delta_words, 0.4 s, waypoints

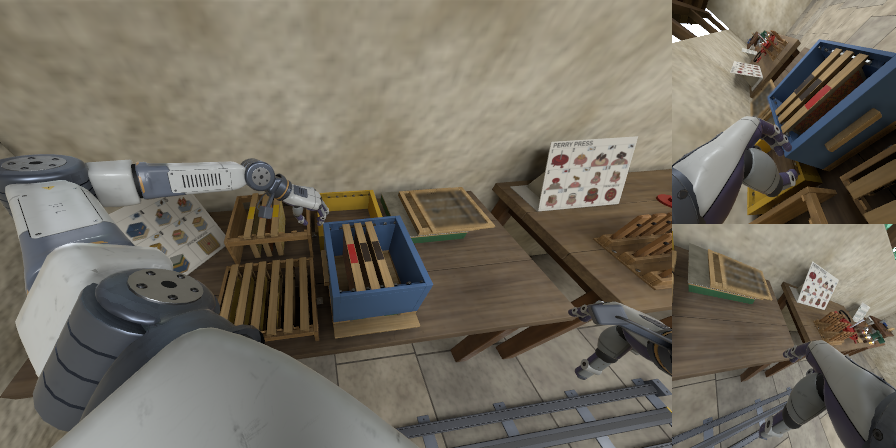R 445 438 130, 0 100 0, 58 0 81, 96, tips 15 -12 123, 24 106 124, 7 107 125, -10 40 66, -22 39 60. L -73 488 486, 6 99 16, -99 8 -12, 27, tips 15 -25 124, 24 -67 125, 6 -68 126, -10 -41 63, -22 -40 58. Base. Head 36 46. Camera 743, 0 72 70, 100 0 0

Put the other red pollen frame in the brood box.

R right 0 tipaway 0t500501500i500500500m500500500r500500500l500500500 L left 123 down 28 away 87 tipright 1 open 1t499500500m500500500r500501503l501501502 B500500500 E499500
